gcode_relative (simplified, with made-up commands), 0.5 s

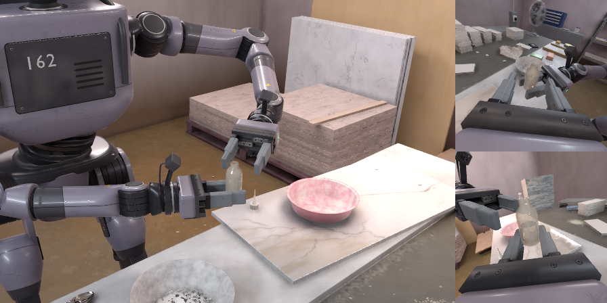R 488 217 904, 43 90 0, 90 -43 1, 34. L 466 242 953, 54 -80 -26, -83 -56 0, 60. Camera 1188 -315 1404, -74 53 -42, 58 81 1

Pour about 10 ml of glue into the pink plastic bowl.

T1 G91 G1 X0.0 Y0.0 Z0.0 A0.0 B0.0 C0.0 S27.0
T2 G91 G1 X6.0 Y-11.3 Z-3.4 A0.0 B0.0 C0.0 S47.0
